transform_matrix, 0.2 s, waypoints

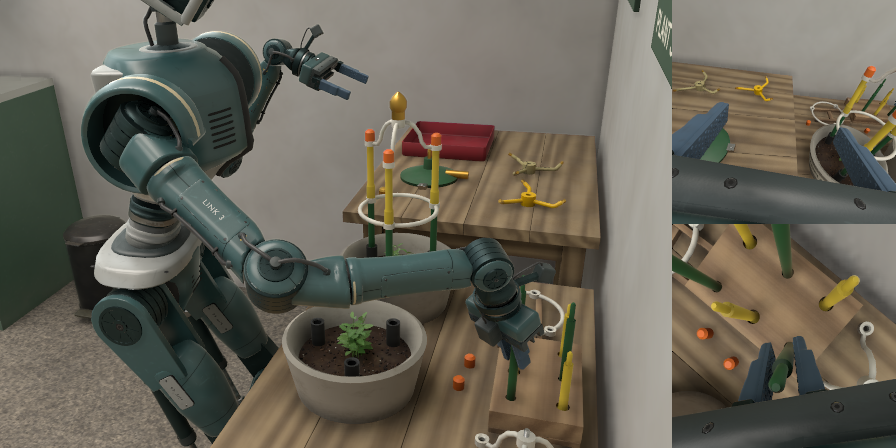R 634 -252 128, 29 24 -92, 65 -76 1, 20. L 320 401 416, 91 -23 -35, -28 -96 -9, 110. Base. Camera 472 -1146 776, -12 90 -42, 99 12 -4
right matrix: 0.702 0.649 0.293 0.634 0.602 -0.760 0.243 -0.252 0.381 0.006 -0.924 0.128; gripper: 0.020
left matrix: 0.317 -0.277 0.907 0.320 -0.176 -0.957 -0.231 0.401 0.932 -0.086 -0.352 0.416; gripper: 0.110
base: 0.000 0.000 0.000

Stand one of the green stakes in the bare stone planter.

right matrix: 0.699 0.649 0.300 0.634 0.599 -0.761 0.250 -0.253 0.390 0.004 -0.921 0.129; gripper: 0.000
base: -0.001 0.000 0.000
